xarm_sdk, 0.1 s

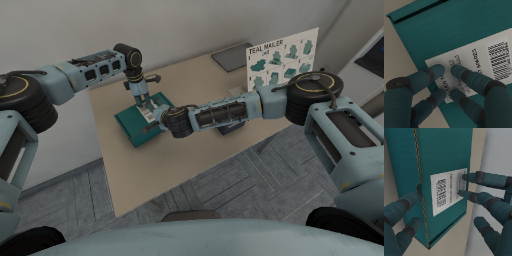R 506 112 130, 65 45 -62, 51 35 79, 71, tips 19 -44 131, 19 44 131, -19 43 131, -19 -44 131. L 600 177 100, 1 0 -100, -97 -23 -1, 6, tips 18 11 131, 19 -12 131, -19 -10 131, -19 11 131. Base. Head -3 57. Camera 121 -4 610, 54 -3 -84, -6 -100 0
right.set_servo_cartesian([506.3, 111.9, 130.3, 128.1, 0.1, 124.8])
right.set_gripper_position(543)
right.move_thumb(18.9, -43.6, 131.0)
right.move_index(18.6, 43.9, 130.9)
right.move_middle(-18.6, 43.4, 131.4)
right.move_ring(-18.6, -44.0, 131.1)
left.set_servo_cartesian([600.2, 176.8, 100.2, -179.5, 0.2, -76.9])
left.set_gripper_position(47)
left.move_thumb(18.2, 10.8, 131.0)
left.move_index(18.6, -11.6, 130.9)
left.move_middle(-18.6, -9.7, 130.6)
left.move_ring(-18.6, 10.6, 131.0)
base.move(0.0, 0.0, 0.0)
head.move(-3.5, 56.9)

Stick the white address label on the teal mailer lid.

right.set_servo_cartesian([510.0, 110.4, 131.6, 129.0, 0.0, 124.8])
right.set_gripper_position(502)
right.move_thumb(18.9, -38.3, 131.0)
right.move_index(18.6, 38.6, 130.9)
right.move_middle(-18.6, 38.6, 131.4)
right.move_ring(-18.6, -38.5, 131.2)
left.set_servo_cartesian([600.4, 177.1, 94.4, -179.9, 0.0, -77.0])
left.set_gripper_position(70)
left.move_thumb(18.2, 10.7, 131.0)
left.move_index(18.6, -15.3, 133.0)
left.move_middle(-18.6, -20.7, 133.6)
left.move_ring(-18.6, 12.1, 131.2)
base.move(0.1, -0.1, 0.0)
